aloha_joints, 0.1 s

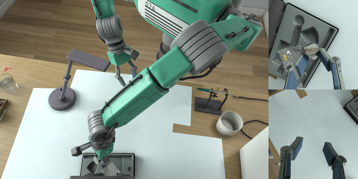R joints 142 -4 44 115 -9 -14 140, 375 73 172, 5 47 -88, 99 -11 0, 46. L joints 119 3 19 77 -31 -38 -157, 638 199 63, 17 0 -99, -10 -99 -1, 24. Torso joints 236. Base. Camera 719 455 848, -40 -41 -82, -72 70 0
[2.083, 0.050, 0.331, 1.343, -0.548, -0.663, -2.732, 0.21, 2.479, -0.070, 0.768, 2.013, -0.159, -0.239, 2.441, 0.39, 0.236, 0.000, 0.000, 0.000]

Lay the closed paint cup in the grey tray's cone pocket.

[2.007, 0.009, 0.329, 1.175, -0.508, -0.795, -2.697, 0.16, 2.479, -0.070, 0.769, 2.013, -0.159, -0.240, 2.441, 0.39, 0.236, 0.000, 0.000, 0.000]
